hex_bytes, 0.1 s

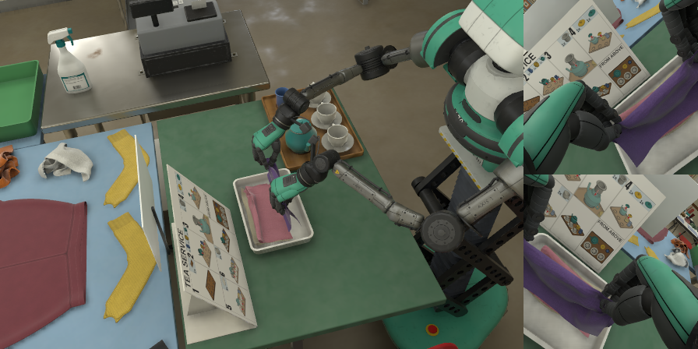R -68 1130 1090, -4 99 -10, -92 -8 -39, 0, tips 16 36 124, 21 50 125, 3 47 125, -13 47 122, -28 49 109. L -26 1129 932, -9 99 5, 99 9 6, 0, tips 17 -36 124, 22 -50 125, 4 -45 125, -12 -47 121, -28 -49 109. Base. Camera 1282, -5 73 68, 100 7 0

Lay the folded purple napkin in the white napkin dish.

7F47FF84E800800800FFF800800800800800800800800800800800800800800800806804849800800800FFF800800800800800800800800800800800800800800800800800800
